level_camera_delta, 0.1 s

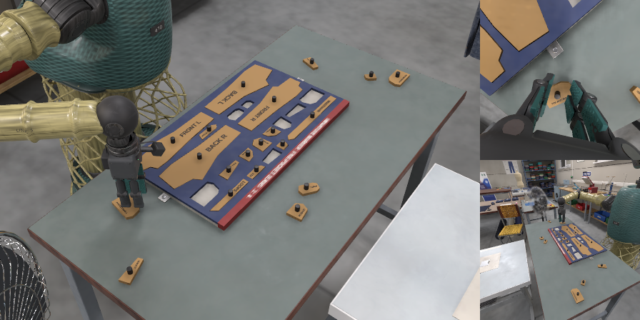R -252 959 854, 0 100 -1, -4 -1 -100, 32. Base. Camera 996, 0 71 71, 100 1 0

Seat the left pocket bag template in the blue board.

R500502500500500500500 B500500500
